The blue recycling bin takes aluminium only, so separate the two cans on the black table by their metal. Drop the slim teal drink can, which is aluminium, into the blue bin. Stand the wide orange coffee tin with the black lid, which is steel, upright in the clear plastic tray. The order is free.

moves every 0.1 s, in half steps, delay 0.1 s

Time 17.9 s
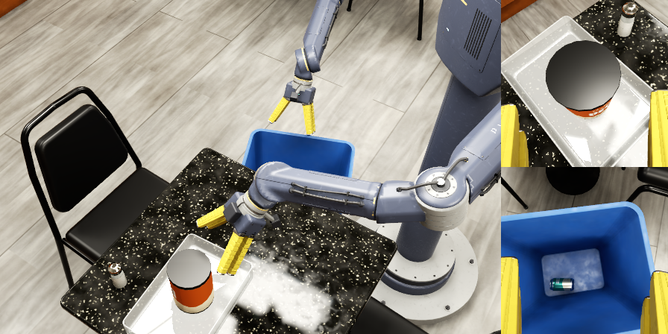C551 R532858591479587455410501543110e578768688 L478791431440576474461500592110e594729420

L513476508
hold
hold
hold
hold
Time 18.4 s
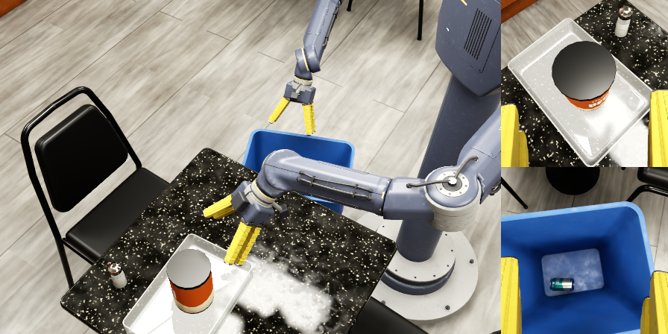C551 R532858591479587455410500543110e578768688 L481785433440576475461500592110e596725417

hold
hold
hold
hold
hold
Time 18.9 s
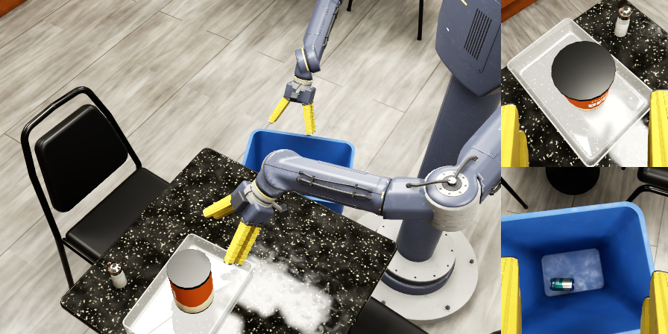C551 R532858591479587455410500543110e578768688 L481785433440576475461500592110e596725417

hold
hold
hold
hold
hold
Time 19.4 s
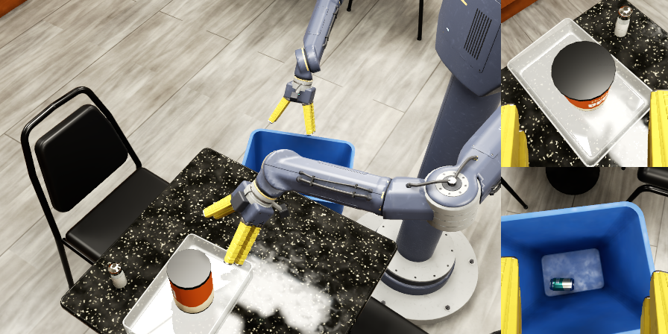C551 R532858591479587455410500543110e578768688 L481785433440576475461500592110e596725417

done
